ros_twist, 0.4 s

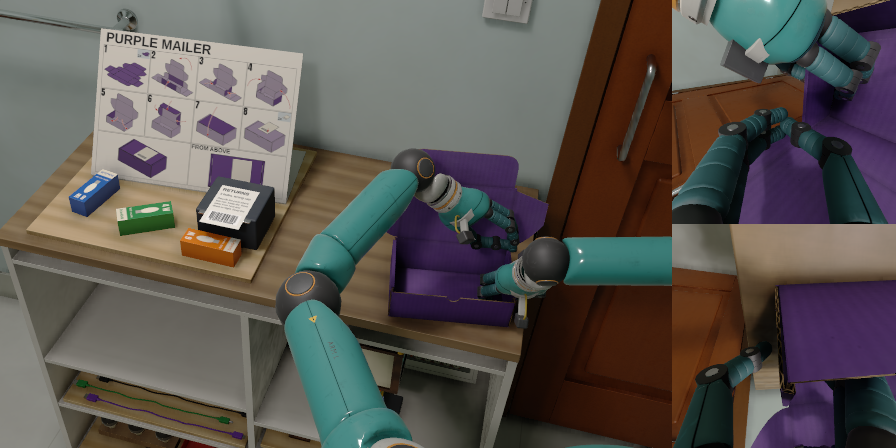R 624 -13 23, 54 2 -84, 4 100 5, 30, tips 0 -22 145, 12 29 146, -12 21 146. L 655 -4 118, 1 -77 -63, 13 63 -77, 0, tips 0 4 145, 12 -4 147, -12 -4 146. Base. Camera -350 329 995, 76 -2 -64, 0 -100 4

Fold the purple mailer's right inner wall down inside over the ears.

right_twist: {linear: {x: 0.000, y: 0.000, z: 0.000}, angular: {x: 0.00, y: 0.00, z: 0.00}}
right_gripper: {position: 0.026}
right_thumb: {thumb_x: 0.000, thumb_y: 0.000, thumb_z: 0.000}
right_index: {index_x: 0.000, index_y: -0.026, index_z: 0.001}
right_middle: {middle_x: 0.000, middle_y: 0.000, middle_z: 0.000}
left_twist: {linear: {x: 0.000, y: 0.000, z: 0.000}, angular: {x: 0.00, y: 0.00, z: 0.00}}
left_gripper: {position: 0.000}
left_thumb: {thumb_x: 0.000, thumb_y: 0.000, thumb_z: 0.000}
left_index: {index_x: 0.000, index_y: 0.000, index_z: 0.000}
left_middle: {middle_x: 0.000, middle_y: 0.000, middle_z: 0.000}
cmd_vel: {linear: {x: 0.000, y: 0.000}, angular: {z: 0.000}}
